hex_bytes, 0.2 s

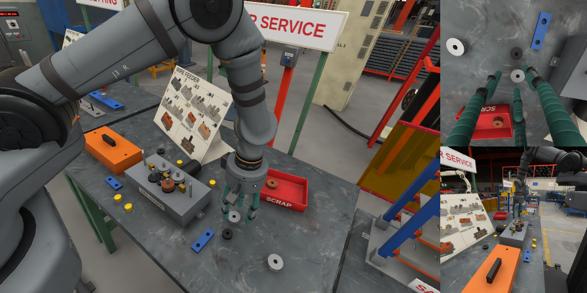R 88 516 375, 0 100 0, -96 0 -29, 58. Base. Camera 1385, 4 60 80, 100 -7 0

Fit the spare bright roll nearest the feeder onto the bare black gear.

8137E48378008008008BE800800800
